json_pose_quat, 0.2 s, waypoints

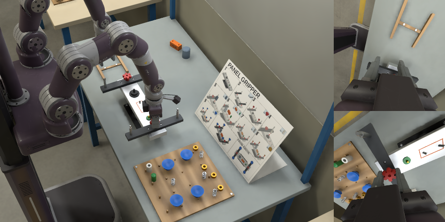R 412 -169 110, 0 0 -100, 29 96 0, 36. L 355 223 151, -1 0 -100, 98 19 -1, 52. Base. Camera -42 -1218 1448, 29 60 -74, 90 -44 0
{"right": {"position": [0.412, -0.169, 0.110], "rotation": [0.002, -0.144, -0.990, 0.000], "gripper": 0.036}, "left": {"position": [0.355, 0.223, 0.151], "rotation": [0.004, -0.636, -0.771, 0.001], "gripper": 0.052}, "base": [0.000, 0.000, 0.000]}

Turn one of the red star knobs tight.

{"right": {"position": [0.413, -0.170, 0.108], "gripper": 0.026}, "left": {"position": [0.369, 0.201, 0.149], "rotation": [0.002, -0.571, -0.821, 0.000]}}
